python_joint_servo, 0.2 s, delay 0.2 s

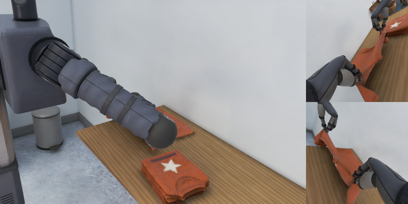R joints 50 50 -84 121 12 -45 59, 471 -80 164, 22 15 -96, 80 54 27, 0, tips 14 40 125, 22 52 126, 4 51 126, -13 47 121, -28 49 109. L joints 35 68 -65 117 46 -23 17, 472 204 164, 20 -17 -96, -72 64 -27, 0, tips 15 -38 126, 21 -51 126, 4 -46 125, -13 -47 121, -28 -49 109. Torso joints 802. Base. Camera -174 -947 769, 57 70 -43, 79 -60 6
right.servo_j([0.870, 0.874, -1.466, 2.119, 0.204, -0.792, 1.030])
right.gripper.move(0.000)
right.move_thumb(0.014, 0.040, 0.125)
right.move_index(0.022, 0.052, 0.126)
right.move_middle(0.004, 0.051, 0.126)
right.move_ring(-0.013, 0.047, 0.121)
right.move_little(-0.028, 0.049, 0.109)
left.servo_j([0.617, 1.195, -1.139, 2.044, 0.811, -0.406, 0.301])
left.gripper.move(0.000)
left.move_thumb(0.015, -0.038, 0.126)
left.move_index(0.021, -0.051, 0.126)
left.move_middle(0.004, -0.046, 0.125)
left.move_ring(-0.013, -0.047, 0.121)
left.move_little(-0.028, -0.049, 0.109)
torso.move(0.802)
base.move(0.000, 0.000, 0.000)

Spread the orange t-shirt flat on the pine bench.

right.servo_j([0.790, 0.881, -1.487, 2.137, 0.112, -0.810, 1.062])
right.move_thumb(0.020, 0.074, 0.107)
right.move_index(0.019, 0.030, 0.116)
right.move_middle(0.005, 0.042, 0.121)
right.move_ring(-0.013, 0.048, 0.121)
left.servo_j([0.496, 1.189, -1.107, 2.074, 0.656, -0.411, 0.395])
left.move_thumb(0.019, -0.076, 0.107)
left.move_index(0.019, -0.030, 0.116)
left.move_middle(0.005, -0.039, 0.120)
left.move_little(-0.028, -0.050, 0.109)
